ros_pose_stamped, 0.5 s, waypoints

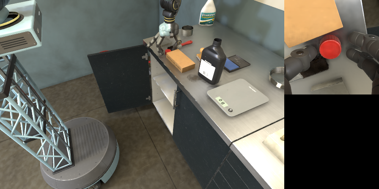R 801 8 908, -3 1 -100, -92 38 3, 51, tips 0 -38 176, 30 36 178, 0 36 178, -30 122 160. Camera 336 -832 1505, 21 66 -72, 92 -38 -8
pose: {position: {x: 0.8009, y: 0.0082, z: 0.9082}, orientation: {x: 0.557, y: -0.830, z: -0.011, w: 0.010}}
gripper: {position: 0.0512}
thumb: {thumb_x: 0.0000, thumb_y: -0.0384, thumb_z: 0.1757}
index: {index_x: 0.0303, index_y: 0.0361, index_z: 0.1779}
middle: {middle_x: 0.0000, middle_y: 0.0361, middle_z: 0.1779}
ring: {ring_x: -0.0303, ring_y: 0.1218, ring_z: 0.1596}

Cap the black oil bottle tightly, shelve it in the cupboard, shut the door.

pose: {position: {x: 0.8010, y: 0.0082, z: 0.9040}, orientation: {x: 0.557, y: -0.831, z: -0.011, w: 0.009}}
gripper: {position: 0.0452}
thumb: {thumb_x: 0.0000, thumb_y: -0.0344, thumb_z: 0.1756}
index: {index_x: 0.0303, index_y: 0.0321, index_z: 0.1779}
middle: {middle_x: 0.0000, middle_y: 0.0321, middle_z: 0.1779}
ring: {ring_x: -0.0303, ring_y: 0.1255, ring_z: 0.1561}
